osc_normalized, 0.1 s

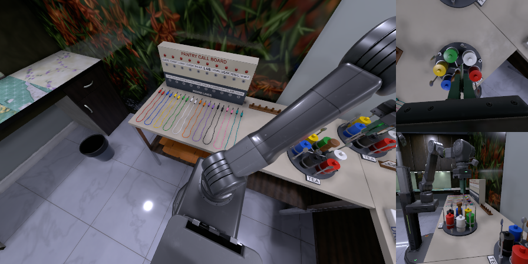R 440 -509 256, 1 0 -100, -71 -70 -1, 5. Base. Camera -102 24 699, 53 21 -82, 37 -93 0

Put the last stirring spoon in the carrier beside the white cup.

[-0.102, -0.054, -0.043, 0.003, -0.003, 0.061, 0.99, 0.000, 0.000, 0.000]
